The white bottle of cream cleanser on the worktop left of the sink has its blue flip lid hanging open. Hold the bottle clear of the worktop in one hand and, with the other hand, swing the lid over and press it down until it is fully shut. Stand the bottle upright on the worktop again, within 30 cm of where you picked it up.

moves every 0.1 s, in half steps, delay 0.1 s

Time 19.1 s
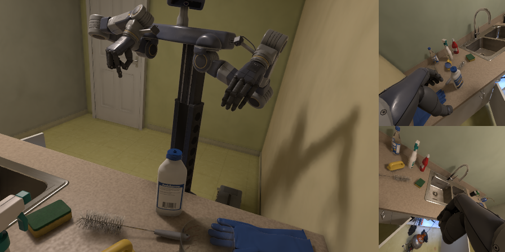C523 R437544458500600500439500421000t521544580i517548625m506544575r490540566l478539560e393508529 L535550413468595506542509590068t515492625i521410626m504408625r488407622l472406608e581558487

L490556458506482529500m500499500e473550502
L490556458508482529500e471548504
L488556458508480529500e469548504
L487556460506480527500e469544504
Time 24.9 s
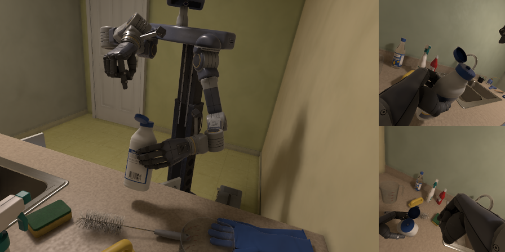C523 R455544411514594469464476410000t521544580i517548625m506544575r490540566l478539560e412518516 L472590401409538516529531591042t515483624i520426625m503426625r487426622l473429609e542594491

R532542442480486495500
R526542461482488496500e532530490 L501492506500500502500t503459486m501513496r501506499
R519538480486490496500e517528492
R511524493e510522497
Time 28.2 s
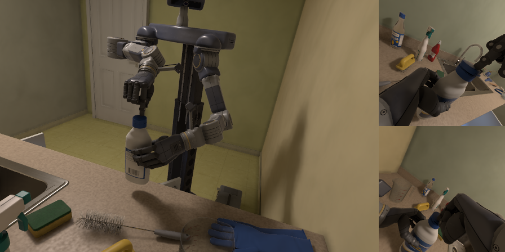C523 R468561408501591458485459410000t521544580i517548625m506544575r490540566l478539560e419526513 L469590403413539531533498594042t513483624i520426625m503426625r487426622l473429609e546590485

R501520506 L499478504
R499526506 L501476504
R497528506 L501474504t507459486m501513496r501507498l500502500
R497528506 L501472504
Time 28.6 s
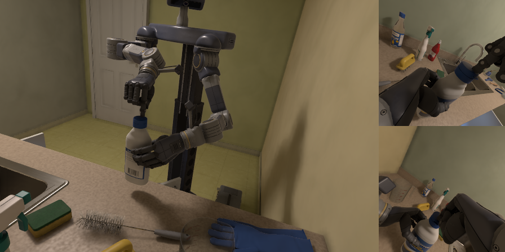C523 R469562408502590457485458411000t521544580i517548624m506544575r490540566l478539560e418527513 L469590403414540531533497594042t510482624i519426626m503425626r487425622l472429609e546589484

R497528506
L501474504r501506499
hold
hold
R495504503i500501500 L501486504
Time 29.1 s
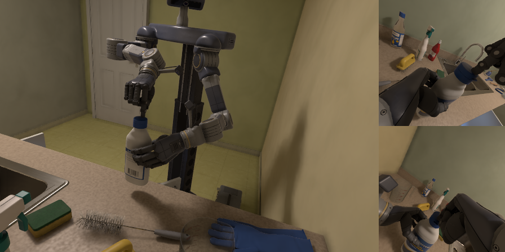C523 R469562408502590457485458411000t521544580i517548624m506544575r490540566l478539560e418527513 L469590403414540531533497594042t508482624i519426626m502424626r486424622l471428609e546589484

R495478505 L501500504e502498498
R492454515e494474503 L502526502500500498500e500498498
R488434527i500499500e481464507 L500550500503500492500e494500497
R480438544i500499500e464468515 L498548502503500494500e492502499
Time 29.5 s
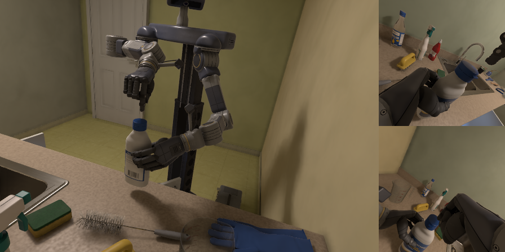C523 R467554410501591458485459410000t521544580i517548625m506544575r490540566l478539560e416522514 L469595402414540531533496594042t512482624i520426626m503425625r487425622l473430609e546589485

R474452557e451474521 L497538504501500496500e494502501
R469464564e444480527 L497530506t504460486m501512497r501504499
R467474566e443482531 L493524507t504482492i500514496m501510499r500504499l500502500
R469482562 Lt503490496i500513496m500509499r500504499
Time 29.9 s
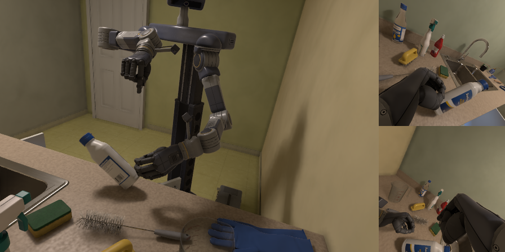C523 R461546423501591458485459410000t521544580i517547624m506544575r490540566l478539560e403517520 L468601403415542532533496594000t515449615i520442622m504439622r488431621l473431609e545590485

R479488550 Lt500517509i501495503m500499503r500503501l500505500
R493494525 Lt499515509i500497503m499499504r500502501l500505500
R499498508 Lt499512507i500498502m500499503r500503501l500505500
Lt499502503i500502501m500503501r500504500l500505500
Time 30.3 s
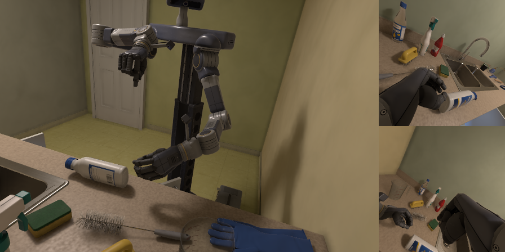C523 R458544429502591458485459410000t521544580i517547624m506544575r490540566l478539560e398516523 L468602403415542532533496594007t515462623i521440625m504440625r488434621l473436609e545590485

Lt500497501i500505500m500506500r500504500l500505500
Lt500496500r500504500l500505500
R495498509 L495496505498500498500t500508500i500495500m500493500r500499500l500494500
R483496522 L489494507497500492500t500518500i500485500m500487499r500490500l500485500
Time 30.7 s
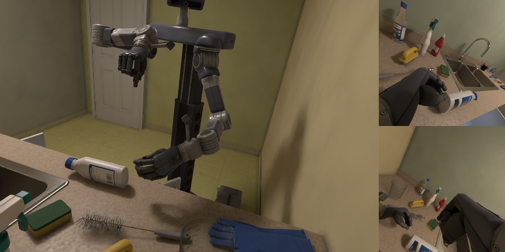C523 R458545429501591459485459410000t521544580i517547624m506544575r490540566l478539560e398516523 L468602403415542531533496594002t515461624i521443625m504445626r488439621l473441609e545590485

R467494538 L481490509494500483500t500525500i500478500m500477500r500482500l500480500
R450490556e446494543 L468486514491500475500t500527500i500475500m500477500r500477500l498475500
R436490568e436490558 L459484517490498470500t500522500i500479500m500476500r500483501l500482499
R432490571e434494566 L455482518488498468500r500487500
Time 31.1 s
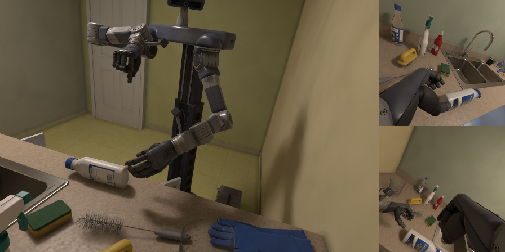C523 R449543438501591458485459410000t521544580i517547624m506544575r490540566l478539560e391516529 L464601404422555529532495595053t515488625i521419626m504420626r488418622l471415610e546589484

R434490572e440498568 L455484518488498468500m500492500l501496498
R436490572e443498575 L457486516488498466500
R436492570e447502579 L457486516488500466500
R434492570e452506584 L455488516488500468500
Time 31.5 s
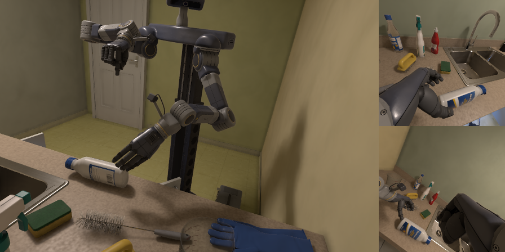C523 R433541455501591458485459410000t521544580i517547624m506544575r490540566l478539560e374515549 L453598407441577522529496595073t515498625i521410626m504409625r488409622l473411609e545583475

R434490572e457506591 L455492516490498468500
R434490572e462506598 L455492518490498468500
R436490570 L455492518488498466500
R441492563 L455498518488500466500
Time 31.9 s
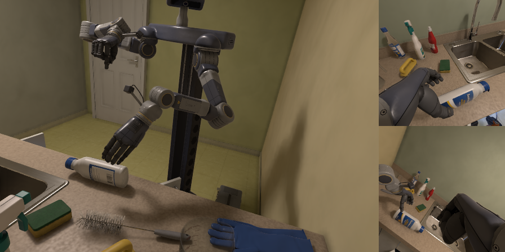C523 R418539470501591458485459410000t521544580i517547624m506544575r490540566l478539560e365516570 L444598410462591514527496596073t515498625i521410626m504409625r488409622l473411609e538575465

R448494553 L455502516488500468500
R462494541e494508562 L456506514488498468500
R476496529e498502542 L458510514488498468500
R490498515 L462516515488498466500
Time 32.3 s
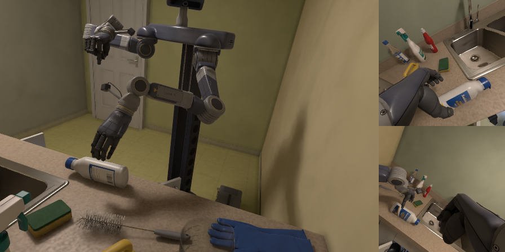C523 R409538479501591458485459410000t521544580i517547624m506544575r490540566l478539560e363519584 L435599413485599506525498597073t515498625i521410626m504409625r488409622l473411609e524567457

L466522512490498468500e430466482
L472524510490500472500
L483524508491500475500
L491522507493500481500
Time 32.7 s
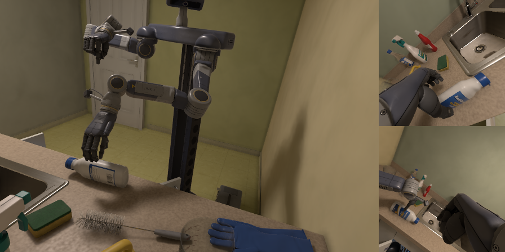C523 R408538479502591458485459410000t521544580i517547624m506544575r490540566l478539560e363519585 L430604414505600499525500597073t515498625i521410626m504409625r488409622l473411609e513563455

L495516503496500487500
hold
L502500502498500498500
L502498502
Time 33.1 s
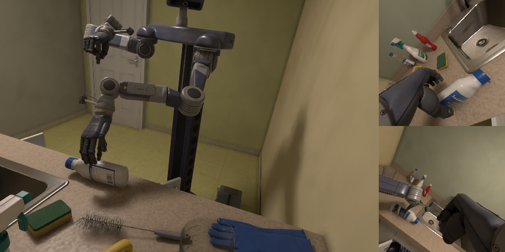C523 R408538479502591458485459410000t521544580i517547624m506544575r490540566l478539560e363519585 L429607414514599496524500597073t515498625i521410626m504409625r488409622l473411609e507561455

hold
hold
hold
R502500500 L502500500
R502500498 L504500499
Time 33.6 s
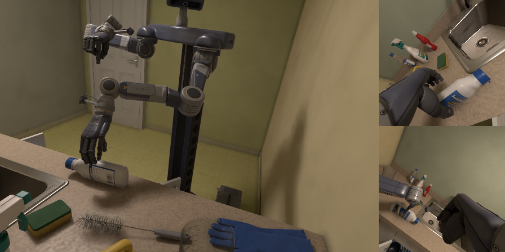C523 R408538479502591458485459410000t521544580i517547624m506544575r490540566l478539560e363519585 L429607414514599496524500597073t515498625i521410626m504409625r488409622l473411609e507561455

hold
hold
hold
L502508502
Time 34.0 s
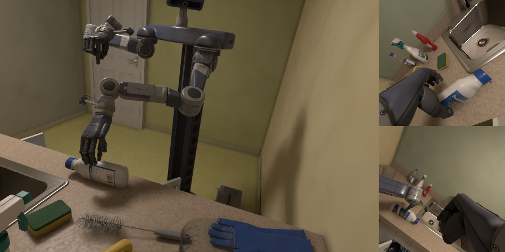C523 R408538479502591458485459410000t521544580i517547624m506544575r490540566l478539560e363519584 L429607414514599496524500597073t515498625i521410626m504409625r488409622l473411609e507561455

L502520502
L502534502
L504542503
L504546503502500502500
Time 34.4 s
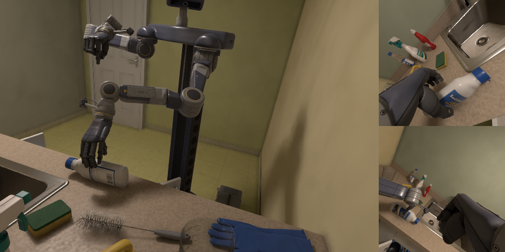C523 R408538479502591458485459410000t521544580i517547624m506544575r490540566l478539560e363519584 L429612414514599496524500597073t515498625i521410626m504409625r488409622l473411609e507563456

L504544503e499512508
L504532503e497506504
L504520503
L504510503
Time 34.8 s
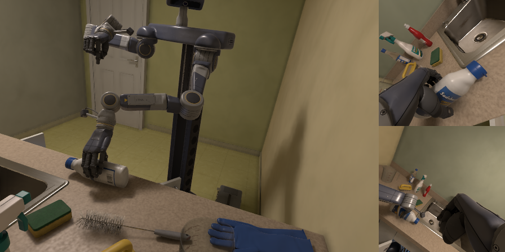C523 R408539479502591458485459410000t521544580i517547624m506544575r490540566l478539560e363519584 L430621414513599497524500597073t515498625i521410626m504409625r488409622l473411609e508567458

hold
L502498500
Lt500498500i500504500m500504500r500504500l499502500
Lt500497500m500505500r500505500l499503500
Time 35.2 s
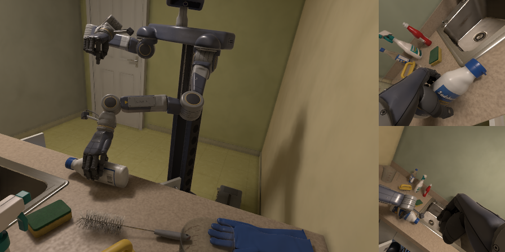C523 R408538479502591458485459410000t521544580i517547624m506544575r490540566l478539560e363519584 L430622414513599497524500597073t515498625i521410626m504409625r488409622l473411609e508567458

Li500504500m500505500r500505500l499502500
Lt500497500i500505500m500505500r500505500l499499499
Lt500497500m500505500r500505500l499497498
Lt500497500i500505500m500505500r500505500l499497498
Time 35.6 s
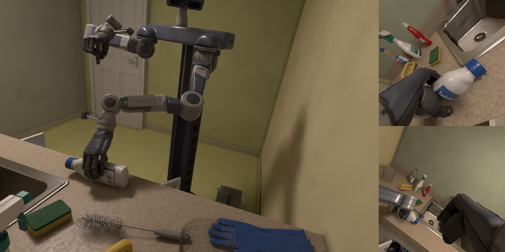C523 R408538479502591458485459410000t521544580i517547624m506544575r490540566l478539560e363519584 L430622414513599497524500597064t515494625i521416626m504415625r488416622l473417611e508567458

Lt500497500i500505500m500505500r500505500l499492498
Lt500496500i500505500m500505500r500505500
Li500505500m500505500r500505500
Lt500496500i500505500m500505500r500501500
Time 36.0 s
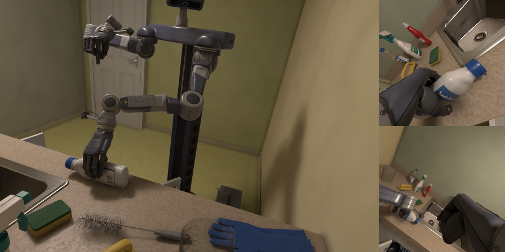C523 R408538479502591458485459410000t521544580i517547624m506544575r490540566l478539560e363519584 L430622414513599497524500597053t515490625i521422626m504422626r488422622l472410609e508567458

Lt500496500i500505500m500506500r500499500
Lt500496500i500502500m500499500
Lt500495500i500499500m500498500
Lt500493499i500504499m500503499r500501500
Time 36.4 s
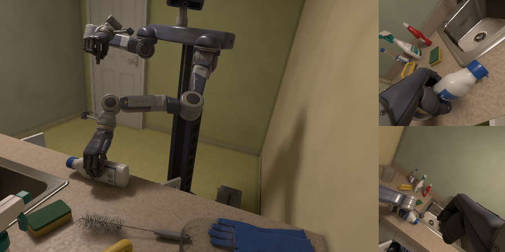C523 R408538479502591458485459410000t521544580i517547624m506544575r490540566l478539560e363519584 L430622414513599497524500597047t515487625i521425626m504424626r488421622l472410609e508567458

Lt502478496i499514497m500509498r500503500l500501500
Lt503465490i499523494m500513496r500505499
Lt504461488i499523494m501513497r500506499l500502501
Lt504461487i499525493m501514496r500505499l500503501
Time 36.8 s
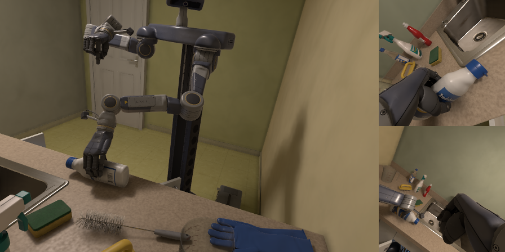C523 R408538479502591458485459410000t521544580i517547624m506544575r490540566l478539560e363519584 L430622414513599497524500597042t515483624i521426625m504426625r488425621l472411609e508567458

hold
Lt503461487m500514496l500501500
Li500525493r500504500
L502496502
L502482502r500504499l500501500
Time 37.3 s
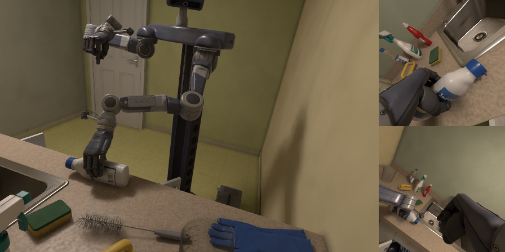C523 R408538479502591458485459410000t521544580i517547624m506544575r490540566l478539560e363519584 L430622414513599497524500597042t515483624i521426625m504426625r487426621l472413610e508567458

L502464502
L500450500r500505499
L502444502500498502500
R503498505 L506446501502498514500
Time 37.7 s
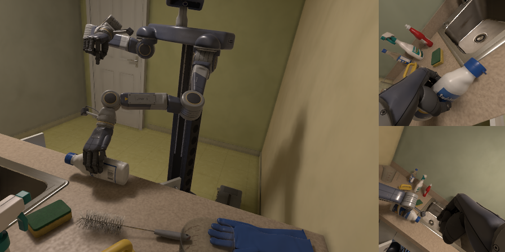C523 R408539478502591459485459410000t521544580i517547624m506544575r490540566l478539560e363519584 L430616414513599497524499597042t516483625i521426625m504426626r487426621l472414610e508565457

L510448497504498529500e547504496
L519454497505498535500e558512502
L523456495507498537500e559518508
L529462494507496537500e561524514
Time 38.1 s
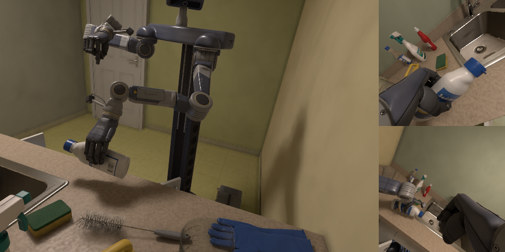C523 R408538478502591458485459410000t521544580i517547624m506544575r490540566l478539560e363519584 L431607414495600500523501597042t516483625i521427625m504426626r487426621l472414610e517567457

L531464492505496535500e560528520
L536470489505498535500t501460487l500501500e557532528
L538474489507498535500e556532534
L542480488507498535500e551532537
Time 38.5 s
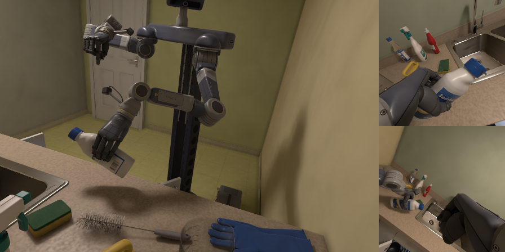C523 R409539478502591459485459410000t521544580i517547624m506544575r490540566l478539560e363519584 L437600411465593505520502598042t515484625i521427625m504426626r487426621l472415610e534575464

L542484488505498535500e547534543
L544486486505496537500e542534546
L542488488507496537500e536530547
L542492488507498535500e528528546
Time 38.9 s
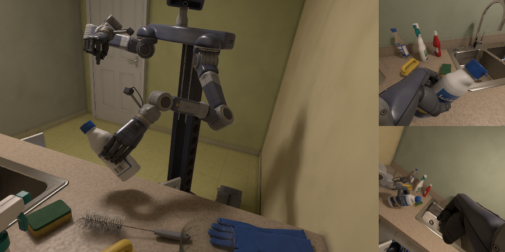C523 R409539478502591459485459410000t521544580i517547624m506544575r490540566l478539560e363519584 L444598408443582507517503598042t514484625i521427625m503426626r487426622l472415610e542581472

L542494488505498535500e522524543
L544496486505496535500e518522543
L542498486507496535500e513520540
L542500488507498537500e505520535
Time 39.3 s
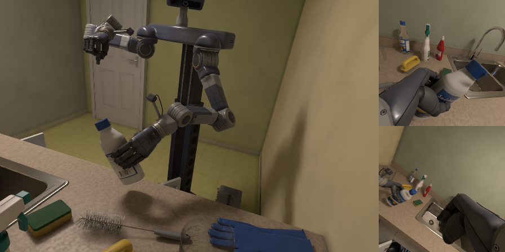C523 R409538478502591459485459410000t521544580i517547624m506544575r490540566l478539560e363519584 L453597405423563510514502599042t513484624i521427625m503426626r487426622l472415610e547587483

L542500488505498537500
L542500488505496537500
L540502489507498535500
L536504491508498533500t506460486r501505499
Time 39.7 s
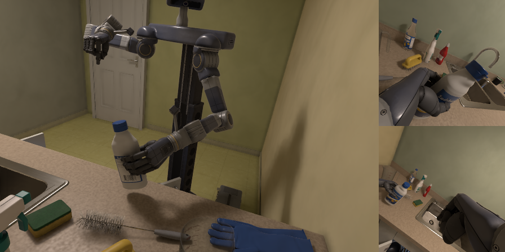C523 R409539478502591459485459410000t521544580i517547624m506544575r490540566l478539560e363519584 L463598400407536510511501599042t513484624i521427625m503426626r487425622l472415610e546594492

L529502492506498529500
L523500495503498523500
L516498498502500516500
L508496501501500510500
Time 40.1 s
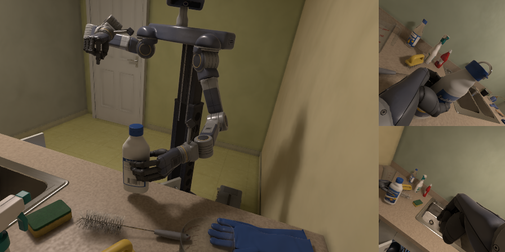C523 R409539478501591459485459410000t521544580i517547624m506544575r490540566l478539560e363519584 L469599398402517509509500600042t512484624i521428625m503426626r487425622l472415610e543596495

hold
Lt507460487i499523493
hold
hold
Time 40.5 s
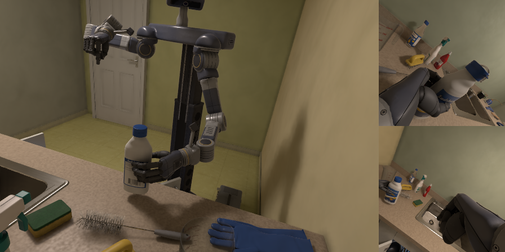C523 R409539478501591459485459410000t521544580i517547624m506544575r490540566l478539560e363519584 L469599398401514509509500600042t513484624i520427625m503426626r487425621l472415610e542596495

hold
L501494504
L501492506
Lt508460487
hold
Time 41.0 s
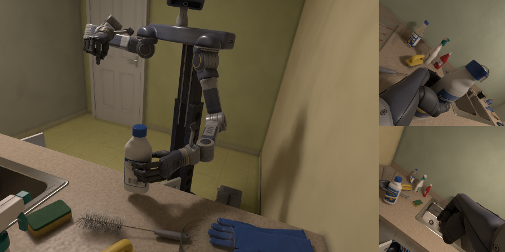C523 R409539478501591459485459410000t521544580i517547624m506544575r490540566l478539560e363519584 L469598398401514509509500600042t513484624i520427625m503426626r487426621l472415610e542596495

hold
L499512504502500500500
L499526504504500499500
L499532504504500499500
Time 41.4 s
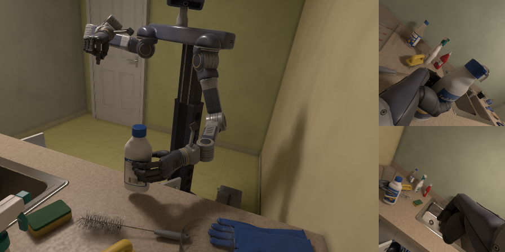C523 R409539478501591459485459410000t521544580i517547624m506544575r490540566l478539560e363519584 L469601398401514510509499600042t515484624i520427625m503427625r487427621l472415610e542596495

L502528502504500501500
L501516504
hold
hold
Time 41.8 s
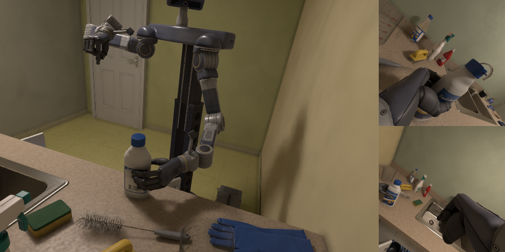C523 R409539478501591459485459410000t521544580i517547624m506544575r490540566l478539560e363519584 L469606398401513510510497599042t516484624i520427625m503427625r487427621l472415610e540597495

L500500502t502478496i500512498m501507498r500502500
L500500502t499500500i500501500m500501500r500500501
Lt500501500i500499500m500498500r500498500l500498500
Lt500502500i500497500m500497500r500497500
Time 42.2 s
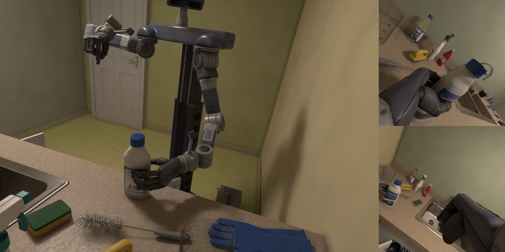C523 R409538478502591458485459410000t521544580i517547624m506544575r490540566l478539560e363519584 L469606398401513510509497599045t515486625i520427626m504427626r487426622l472415610e540597495

Lt500502500i500496500m500496500r500495499l500496500
Lt500505500i500492500m500493500r500492500l500493498
Lt500510499i500489500m500489500r500489500l500490496
Ll500493497
